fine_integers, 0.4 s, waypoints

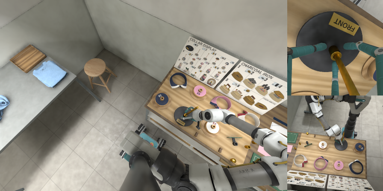R 426 -130 51, 3 30 -95, 6 95 30, 44, tips 0 -28 199, 24 14 199, -25 14 199. Base. Camera 63 24 1037, 29 21 -93, 58 -82 -1
42572,-12996,5053,1046,30835,4720,4370,0,-2831,19932,2434,1392,19934,-2457,1423,19949,0,0,0

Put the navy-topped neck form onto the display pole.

42528,-12978,20592,1045,30834,4721,4379,0,-2843,19930,2367,1402,19984,-2458,1411,19955,3,10,0
